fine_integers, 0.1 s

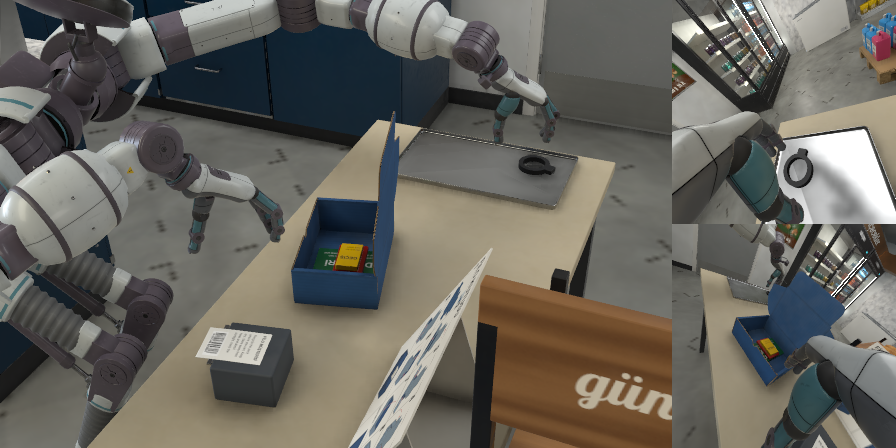R 536 -289 183, 0 0 -100, 89 46 0, 119, tips 21 -14 152, 30 130 153, 6 130 155. L 1060 293 91, 0 3 -100, -97 -23 0, 88, tips 21 -4 153, 30 -112 155, 6 -112 154. Base. Camera 961 -1507 1084, -16 81 -57, 99 16 -4
53586,-28948,18279,-16395,-26794,53,11900,2141,-1419,15171,3011,12996,15333,552,12976,15483,105987,29273,9146,-24461,19376,291,8784,2096,-373,15317,3012,-11202,15474,568,-11195,15430,0,0,0

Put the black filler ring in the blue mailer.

53610,-28984,18331,-16386,-26788,22,11900,2117,-1414,15223,3015,13010,15391,545,12998,15480,109435,30079,8246,-25109,18328,117,8819,2102,-342,15315,3009,-11218,15473,570,-11210,15432,7,4,0
